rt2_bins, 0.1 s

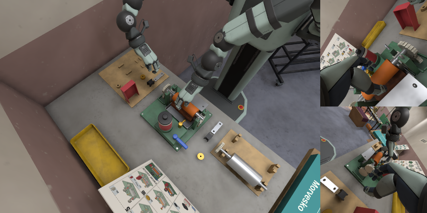R 517 -203 167, 1 -1 -100, -1 100 -1, 26, tips 12 20 104, 20 59 105, 5 59 105, -8 34 55. L 516 -6 120, -1 0 -100, -100 0 1, 54, tips 12 -6 105, 20 -72 105, 5 -72 106, -8 -34 55. Base. Camera 779 164 715, -26 -34 -90, -72 69 -5

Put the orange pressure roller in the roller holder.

0 128 128 128 128 128 128 171 128 128 128 128 128 128 128 128 128 128 128 128 128 128 125 128 128 128 84 128 128 128 128 128 128 128 128 128 128 128 128 128 128 128
